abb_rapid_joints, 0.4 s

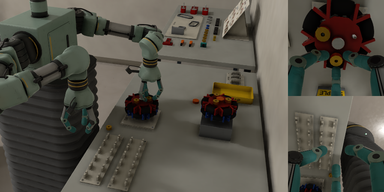R joints 102 67 -89 134 -118 117 46, 343 -298 1019, 0 0 -100, -95 30 0, 39, tips 0 -27 147, 24 13 147, -24 14 146. L joints 75 28 -72 111 -147 131 162, 450 99 940, 0 0 -100, -64 77 0, 30, tips 0 23 146, 20 -11 146, -20 -11 146. Torso joints 368. Base. Camera 804 -1087 1651, -26 83 -50, 95 32 2
T_ROB_R: MoveAbsJ [101.7,67.3,-89.2,134.4,-117.8,116.6,46.2], vmax, fine, tool0;
T_ROB_R: g_MoveTo 38.7;
T_ROB_R: Set_thumb [0.0,-27.0,146.7];
T_ROB_R: Set_index [24.1,13.4,146.6];
T_ROB_R: Set_middle [-23.7,13.9,146.5];
T_ROB_L: MoveAbsJ [75.0,27.9,-72.4,110.6,-146.6,131.0,161.7], vmax, fine, tool0;
T_ROB_L: g_MoveTo 30.2;
T_ROB_L: Set_thumb [0.0,23.2,145.9];
T_ROB_L: Set_index [19.9,-11.5,146.3];
T_ROB_L: Set_middle [-20.2,-11.2,146.4];
Set_torso [368.4];
Set_base [0.0,0.0,0.0];

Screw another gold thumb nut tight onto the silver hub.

T_ROB_R: g_MoveTo 38.3;
T_ROB_R: Set_index [24.0,13.3,146.6];
T_ROB_R: Set_middle [-23.8,13.9,146.4];
T_ROB_L: MoveAbsJ [75.7,28.1,-73.7,110.4,-145.1,129.1,155.7], vmax, fine, tool0;
T_ROB_L: g_MoveTo 14.2;
T_ROB_L: Set_thumb [0.0,13.2,145.9];
T_ROB_L: Set_index [9.9,-5.5,146.3];
T_ROB_L: Set_middle [-10.2,-6.2,146.4];
Set_base [0.0,-0.1,0.0];
